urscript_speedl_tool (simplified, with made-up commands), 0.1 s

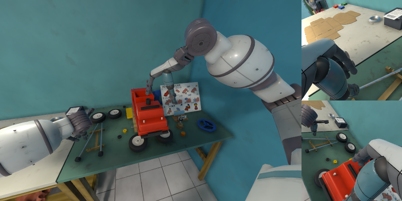R 43 205 413, 0 100 0, -75 1 66, 119, tips 21 -14 152, 30 130 154, 6 130 155. L -440 518 440, 0 96 30, 100 0 -1, 24, tips 21 -36 153, 33 -80 154, 9 -81 155. Base. Head -34 29. Camera 1429, 0 49 87, 100 0 0

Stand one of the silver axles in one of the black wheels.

right: speedl(in_tool([0.000, 0.000, 0.000, 0.00, 0.00, 0.00]), a=5)
right: rq_move(0)
right: set_thumb([0.000, 0.000, 0.000])
right: set_index([0.000, 0.000, 0.000])
right: set_middle([0.000, 0.000, 0.000])
left: speedl(in_tool([-0.019, -0.010, 0.080, 0.04, 0.01, -0.12]), a=5)
left: rq_move(203)
left: set_thumb([0.000, 0.000, 0.000])
left: set_index([0.000, 0.000, 0.000])
left: set_middle([0.000, 0.000, 0.000])
set_base([0.000, 0.000, 0.00])
set_head([0.00, 0.00])
